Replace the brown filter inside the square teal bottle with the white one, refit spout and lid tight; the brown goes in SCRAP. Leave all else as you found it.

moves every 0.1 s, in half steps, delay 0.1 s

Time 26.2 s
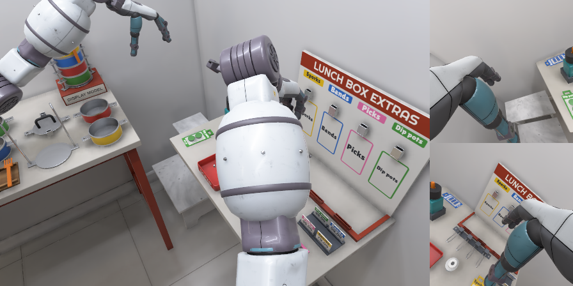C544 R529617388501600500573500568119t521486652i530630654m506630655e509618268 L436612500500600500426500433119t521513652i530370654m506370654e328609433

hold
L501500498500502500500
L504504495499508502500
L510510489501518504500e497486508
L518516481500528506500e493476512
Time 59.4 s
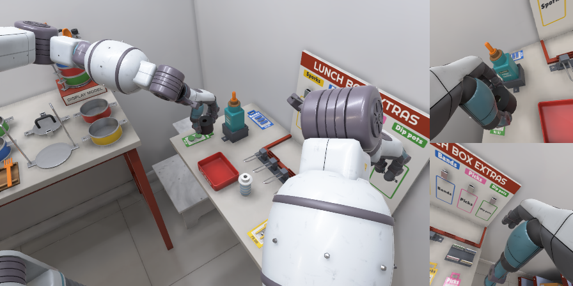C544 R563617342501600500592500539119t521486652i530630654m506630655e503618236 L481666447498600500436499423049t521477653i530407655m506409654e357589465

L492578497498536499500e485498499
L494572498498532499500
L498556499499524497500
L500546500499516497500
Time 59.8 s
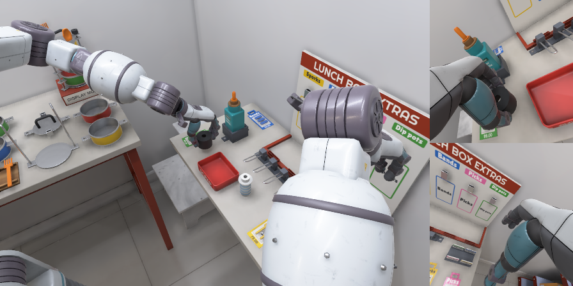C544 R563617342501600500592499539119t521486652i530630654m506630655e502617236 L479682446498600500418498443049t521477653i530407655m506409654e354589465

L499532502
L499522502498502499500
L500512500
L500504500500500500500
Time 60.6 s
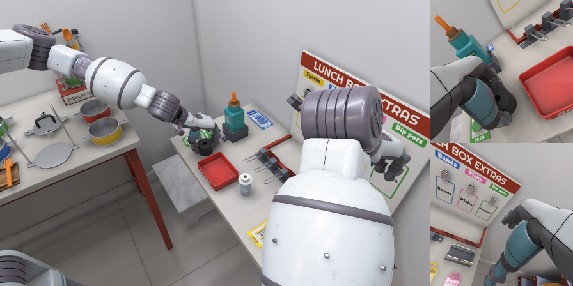C544 R563617342501600500592500539119t521486652i530630654m506630655e502617236 L479690446499600500414499449049t521477653i530407655m506409654e353592464

R489508543514498507500t500508501i500492501m500492500 L499502502500504500500t500501500i500499500m500499500
R480516567522496510500t500511501i500491500m500490500
R476522585528496512500t500512501i500495499m500489500 Li500499500m500499500
R471526592531496513500i500497498m500489500 L502502501t500501500i500499500m500499500
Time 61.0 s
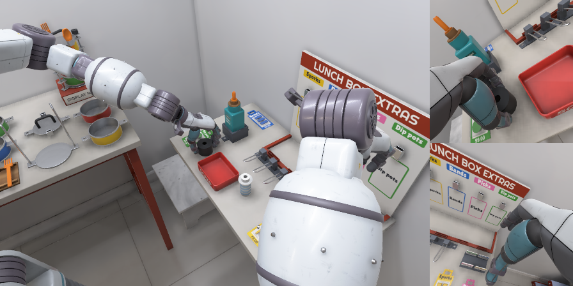C544 R560619351495599509592500540107t521493653i530619657m506622654e500621241 L479690446499600500413499451053t521480653i531405655m506408654e353591464

R473526592531496513500i500496499m500495500 Lt500502500i500497500m500497500
R473526592531496513500t500501498i500498499m500496500 L500498500500498500500t500506500i500493500m500492500
R470526594533496514500t500500499i500497500 L500494500500496500500i499495500m500493500
R470528594533496514500t500502500i500497500m500498500 L500474500t500503500i499498500m500496500
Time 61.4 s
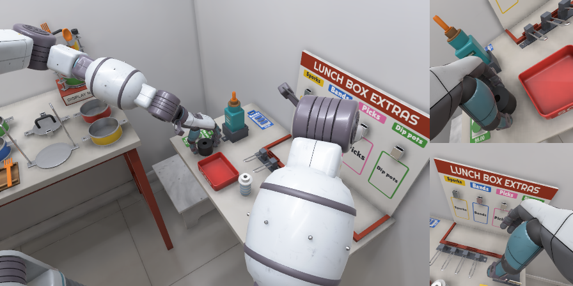C544 R552625374482593533590502544089t522503654i530613655m506612654e494630252 L479690446498600500414499450062t521483653i531400655m506402654e353592464

R470530594533496514500t500502500 L500454500
R472528594533496514500t500510501i500493501m500496500e461534548 L502432501501500498500
R472530594533496514500t500502500i500499500m500499500e475522534 L502422501501500498500t500499500
R470532595531496513500t500504500i500497500m500498500e498502512 L505408504501500498500
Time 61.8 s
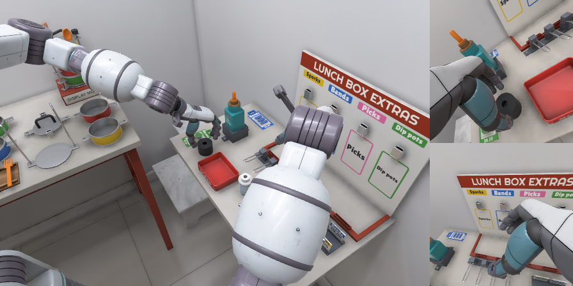C544 R545630395470580552588502548079t522508654i530608655m506609654e486638263 L479679446500600500414500449065t521485653i530400655m506400654e352588465

R470532594529498513500t500497499i500503499m500502500e504496508 L511398506501500496500
R469534591528498512500e509490512 L519396511
R465544591524498511500e512488515 L526400516501500498500
R466548588519498507500e499498532 L537404526501500496500
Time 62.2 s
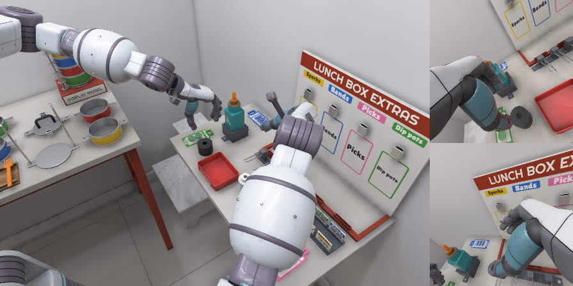C544 R537637416461565566586501550083t522507653i530610654m506610654e486637267 L482658448502600501414502449064t521484653i530400655m506400654e350579468

R463554584513500505500t500499500e478512549 L548414532
R457560582508500503500 L562428540501500498500
R456558580 L572442547501500496500
R458560574 L578464549
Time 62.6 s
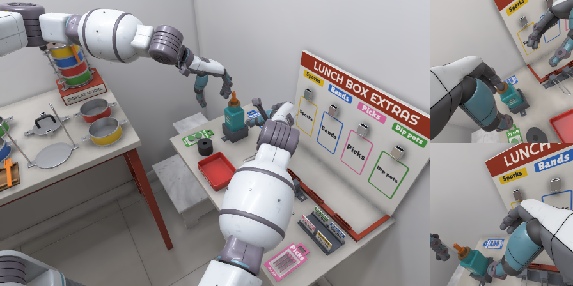C544 R528647434458557570586500552084t521506653i530610654m506611654e483638276 L493640456504600502414504449064t521484653i530400655m506400654e354576469

R463556567500502500500 L574482548501500496500e556516497
R473544552 L558494538
R481528534 L539500527503500497500
R490512516 L519502511
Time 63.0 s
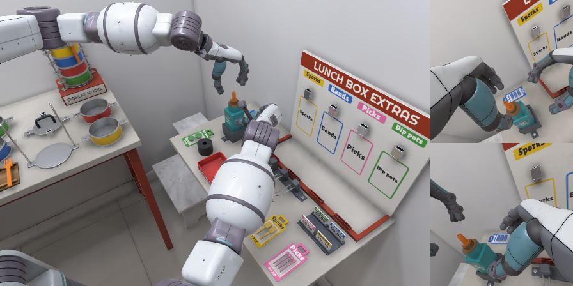C544 R521658447458557570586500551085t521506653i530610654m506611654e476640288 L507637465505600502414506449064t521484653i530400655m506400654e365579469

R495504502 L506500502
hold
hold
hold
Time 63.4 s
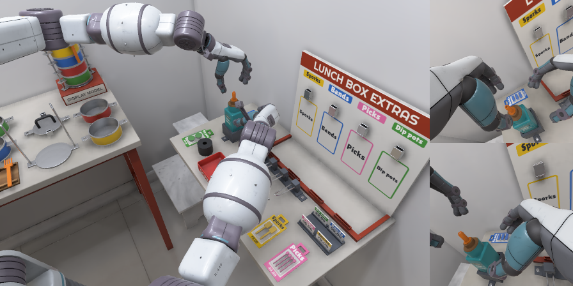C544 R520659448458557571586500551085t521505653i530610654m506611654e475640290 L509637466506600504414507449064t521484653i530400655m506400654e367581468

hold
R502502501
hold
R500502500
